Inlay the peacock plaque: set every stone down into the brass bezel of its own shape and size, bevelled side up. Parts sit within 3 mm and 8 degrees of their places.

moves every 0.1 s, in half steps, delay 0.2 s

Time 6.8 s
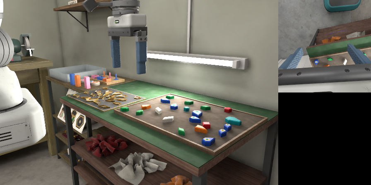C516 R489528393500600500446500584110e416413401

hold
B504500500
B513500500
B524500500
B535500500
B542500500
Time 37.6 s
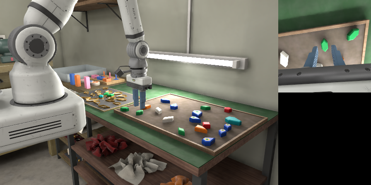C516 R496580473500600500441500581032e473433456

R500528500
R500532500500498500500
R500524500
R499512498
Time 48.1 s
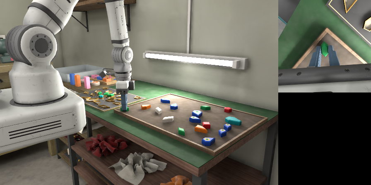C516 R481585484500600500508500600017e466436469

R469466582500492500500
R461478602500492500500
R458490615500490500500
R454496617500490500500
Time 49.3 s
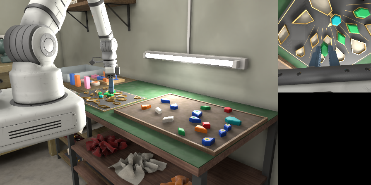C516 R463580533501600499494501600017e445442488

hold
hold
hold
R499500498
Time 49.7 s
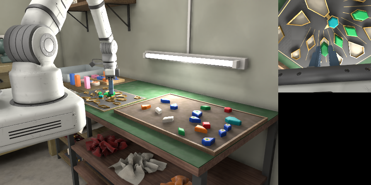C516 R462582534500600500492500600017e446443489

hold
R499502498
hold
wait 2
R498508501499500498500
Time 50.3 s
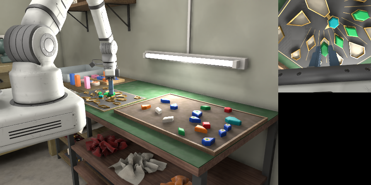C516 R462582534500600500492500600017e446444490

R498518501
R498524501
R502520499
R502516499
R500514500
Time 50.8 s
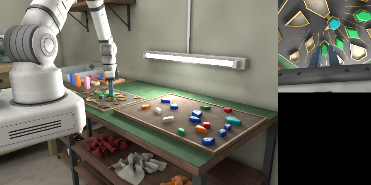C516 R462585534500600499493501600017e446446491

R500510500
hold
hold
R500502500500500500510
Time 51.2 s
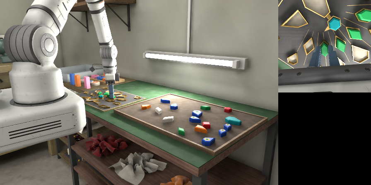C516 R462588534500600500492500600017e447447493

R500502500500500500509
hold
R500500500
R500492500
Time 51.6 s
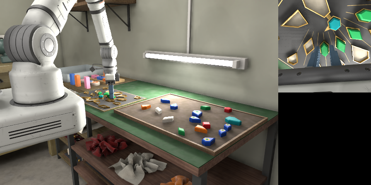C516 R462588534500600500492500600026e447448493

R500482500
R505466489500496500500
R515454473500490500500
R531454449500480500500
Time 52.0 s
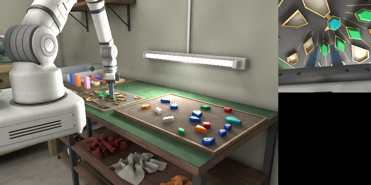C516 R462587534500600500492500600026e446447492

R547464428500474500500
R558478411500468500508
R562488403500468500500
R561496402499468498500
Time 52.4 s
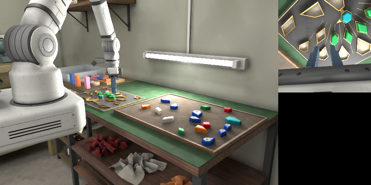C516 R467578525500600500481500598026e449439484

R562500403499468498500
R562502403499466498500
R564500402500466500500
R561500402500468500500
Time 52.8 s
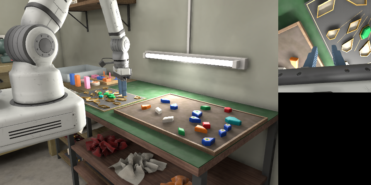C516 R479577506500600500459500591034e457434473

R561500402497468499500
R562500403497468499500
R562500403499466498500
R564500402500466500500
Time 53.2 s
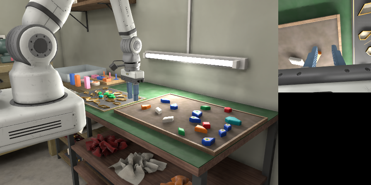C516 R492577487500600501440499580034e466432463

R562500401499466498500
R561500402499468498500
R561500402499468498500
R562498403497468499500
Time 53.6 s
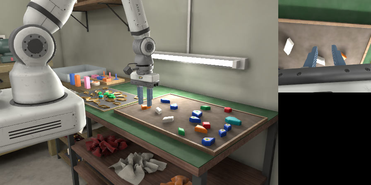C516 R504577467500600501423499564034e474432450

R564500402497466499500
R562500403498466501500
R562502401500468500500
R558504408499468498500
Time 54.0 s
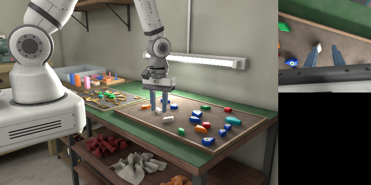C516 R516577448500600500411500545034e481433438

R549508420499468498500
R537512440497470499500
R524516464497476499500
R510514483500486500500
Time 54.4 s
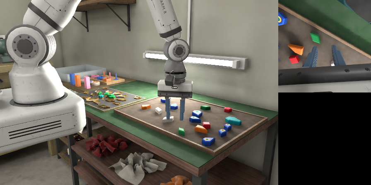C516 R527578430500600501403500524034e487436426

R504508495500494500500
hold
hold
hold
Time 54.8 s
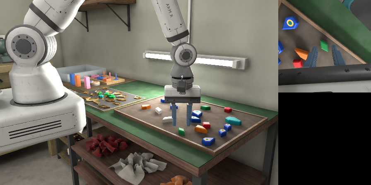C516 R530581425499600501401499513034e490438423

hold
hold
R501498502
hold
hold
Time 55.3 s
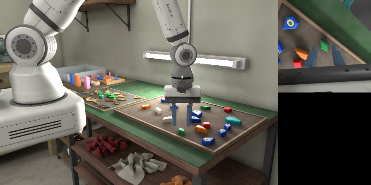C516 R530581425500600500401500513034e490438423

hold
R500516500
R498530501500502500500
R498534501
R500524500
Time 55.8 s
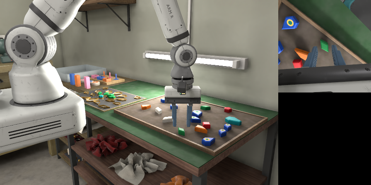C516 R530582425500600500401500513034e490439423

R500512500
hold
hold
R500498500500500500475
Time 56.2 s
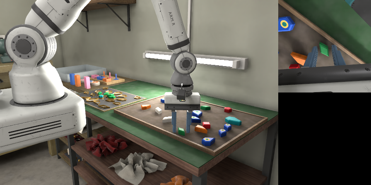C516 R530587425499600500401499514034e494442424

hold
R500500500
hold
hold
hold
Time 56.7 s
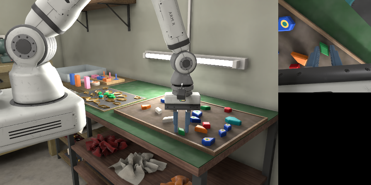C516 R530586425499600500401499514020e494442424

R500492500
R500480500
R491466511
R476460529
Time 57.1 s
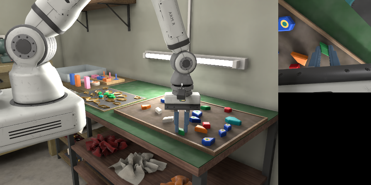C516 R530586425499600500401499514018e494442424

R457462557
R441472580500502500500
R431484594
R428492596500502500500
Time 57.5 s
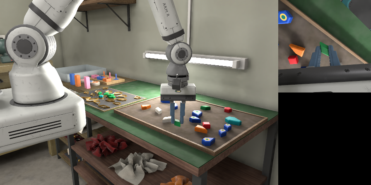C516 R526579431500600500401500514018e487436427

R426498597
R425500599501502502500
R426500600
R428500599503502501500
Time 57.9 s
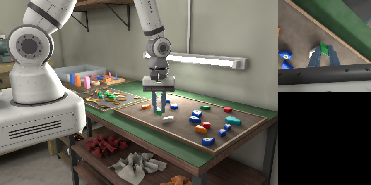C516 R512577449500600499401500515018e479432439

R428500599502502499500
R425500599
R426500600501502502500
R426500600
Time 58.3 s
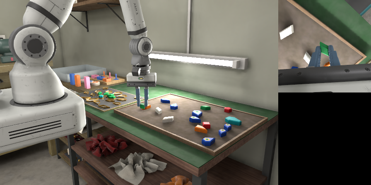C516 R498577469500600500401501516018e471431452

R428500599501504502500
R425500599
R425500599
R426500600501502502500
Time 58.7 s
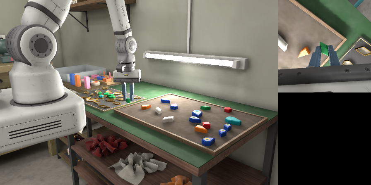C516 R483577488500600499402500518018e461431465

R428500599
R426500600501502502500
R426500600
R426500600501502502500
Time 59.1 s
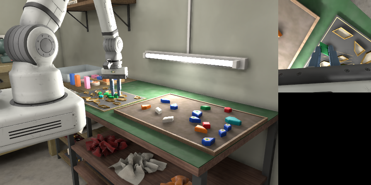C516 R469577508500600499402500519018e451433475

R426500597
R426500597502502499500
R426500597502502499500
R426502597
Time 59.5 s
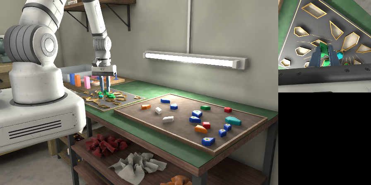C516 R454577527500600499402500521018e441437485

R432506591501502502500
R442514577
R457518557501502502500
R475524534
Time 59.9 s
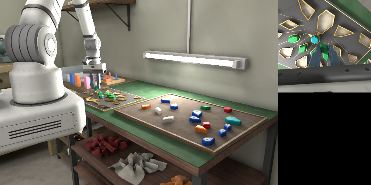C516 R440578546501600500402501522018e431443493

R489520515500502500500
hold
hold
hold
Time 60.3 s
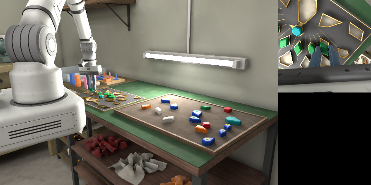C516 R434582555500600500403500523018e428449499

hold
R503510501
R503520501501498502500
R501524502
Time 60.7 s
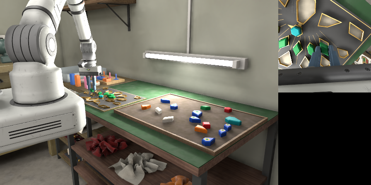C516 R433582555500600500403500523018e428450499

R500520500
R500516500
R500514500
R500510500
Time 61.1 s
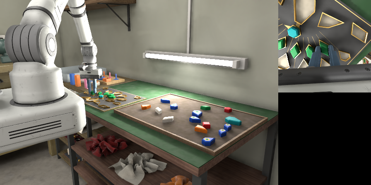C516 R434586555500600500403500522018e428452501

hold
hold
R499502498500500500510
R499502498500500500509
hold
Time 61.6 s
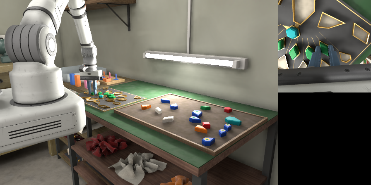C516 R434588555500600500403500522018e429453501

hold
hold
hold
R500492500
R500480500
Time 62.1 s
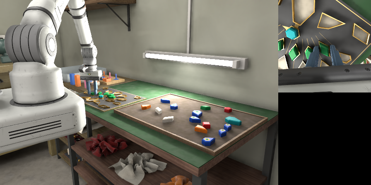C516 R434588555500600500403500522027e428453501

R511464495500502500500
R532452483500508500500
R560452468500516500500
R587464454500522500500
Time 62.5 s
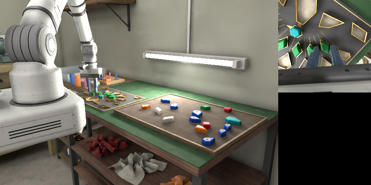C516 R435583554500600500403500523027e429451500

R602480444499526498506
R609492439499526498500
R609496439500526500500
R610500441500526500500
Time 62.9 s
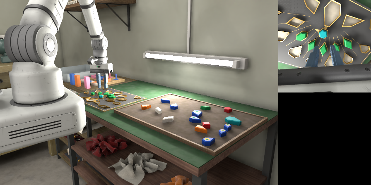C516 R452577545500600500407500538032e437444492

R610500441500526500500
R610500441499526498500
R609498439499526498500
R609500439499526498500
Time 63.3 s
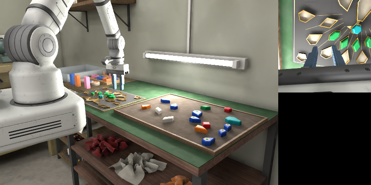C516 R474577533499600501416499554033e450442486

R609500439500526500500
R610500438500526500500
R611498440499526498500
R610498441499526498500
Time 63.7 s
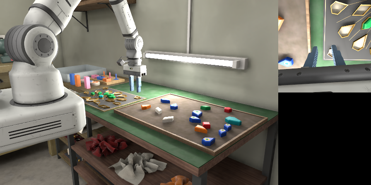C516 R495577521499600500427499568033e462442479

R607500440499526498500
R609500439500526500500
R609500439500526500500
R609498439500526500500
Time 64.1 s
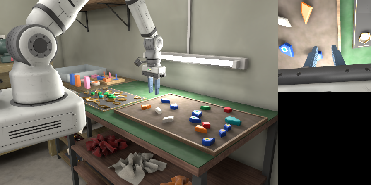C516 R517577509500600500440500580033e474444472

R609500439499526498500
R609500439499526498500
R609500439499526498500
R609500439500526500500
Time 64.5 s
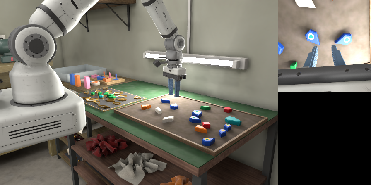C516 R539577497500600500456500590033e486448464

R600504445500526500500
R588508451500526500500
R565512464499524498500
R541516479499518498500
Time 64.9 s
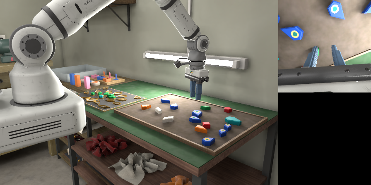C516 R560578485499600500473499596033e496456456

R519516489499510498500
hold
hold
hold
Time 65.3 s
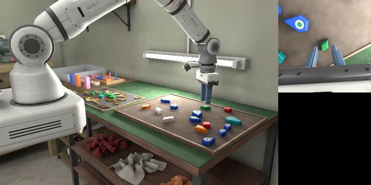C516 R568581481499600500484500599033e502462454

hold
R501516502500502500500
R501528502
R500534500
R500524500
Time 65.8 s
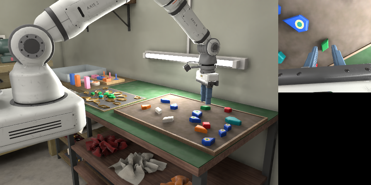C516 R568581481500600500484500599033e502463454

R500512500
hold
R500500500
R500500500502500499476
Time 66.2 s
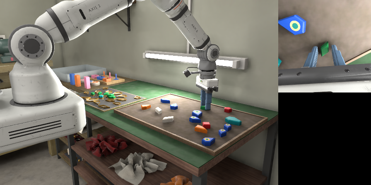C516 R568587481500600500484500599033e504466455

hold
hold
hold
hold
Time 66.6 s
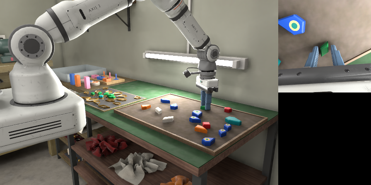C516 R568587481500600500485500599025e504466454

hold
R497492499
R497480499
R486466505
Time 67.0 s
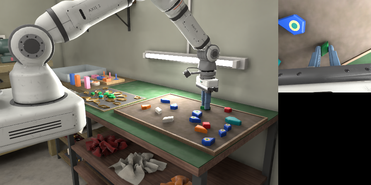C516 R568587481500600500485500599018e504466454

R464458515
R433460527
R407470538498500501500
R392484544
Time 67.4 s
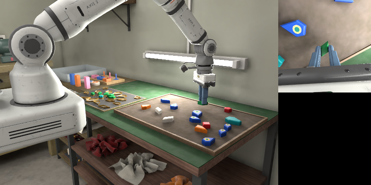C516 R563580483500600500485500599018e501461454

R385494548
R384498547501502502500
R384500547
R385500545
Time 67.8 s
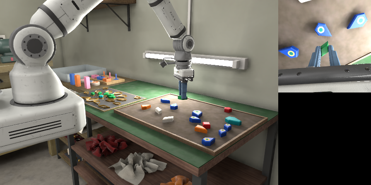C516 R542577492500600500485500599018e490450460

R385500548
R384500547
R384500547500502500500
R385498545
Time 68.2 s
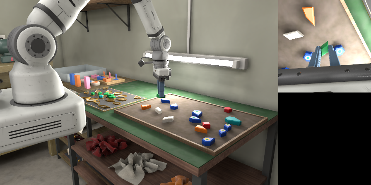C516 R519577501500600500486500599018e479443466

R387500547
R387500547
R384500547
R384500547499502503500
